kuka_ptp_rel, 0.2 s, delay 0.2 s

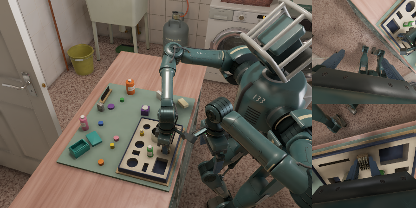R joints 102 15 -112 94 -79 71 -76, 444 -26 54, -1 0 -100, 50 87 0, 28. L joints 126 52 -96 115 -61 101 -116, 363 206 278, 0 0 -100, 0 -100 0, 110. Torso joints 388. Base. Camera 663 706 1024, -17 -71 -68, -97 24 -1

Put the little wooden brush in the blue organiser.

R: GRIP(22.6)
